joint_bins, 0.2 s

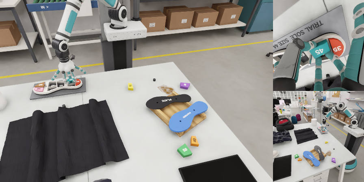R joints 48 42 97 0 41 -56, 431 -417 59, 0 0 -100, 99 14 0, 34, tips 0 -22 147, 103 -33 136, 15 21 146, -16 22 147, -108 -35 134. Torso joints 715. Base. Camera 1434 -246 765, -72 22 -66, 27 96 2

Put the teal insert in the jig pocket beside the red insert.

128 130 127 128 127 128 32 128 128 128 128 128 128 128 128 128 128 128 128 128 128 128 128 128 128 128
